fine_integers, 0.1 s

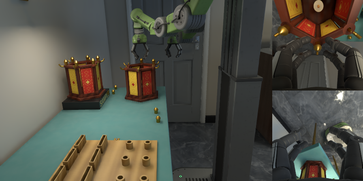R 152 -615 192, 0 0 -100, -90 43 0, 51, tips 18 -33 147, 18 33 147, -18 32 146, -18 -32 146. L 384 -316 242, -1 -12 -99, 100 -1 -1, 30, tips 18 23 146, 18 -23 147, -18 -22 147, -18 22 147. Base. Camera 264 1043 455, 12 -94 -31, -99 -10 -6
15188,-61532,19158,-16718,26573,-50,5054,1835,-3336,14655,1842,3317,14654,-1842,3247,14642,-1842,-3241,14628,38410,-31636,24209,21764,21547,-1400,3027,1839,2341,14640,1842,-2286,14701,-1842,-2160,14692,-1842,2205,14680,0,0,0

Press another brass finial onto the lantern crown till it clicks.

15214,-61554,19119,-16727,26582,-60,5050,1835,-3390,14651,1842,3306,14656,-1842,3241,14633,-1842,-3280,14614,38443,-31638,24086,21767,21551,-1399,3158,1838,2364,14646,1842,-2371,14685,-1842,-2232,14696,-1842,2273,14697,-9,-11,-2
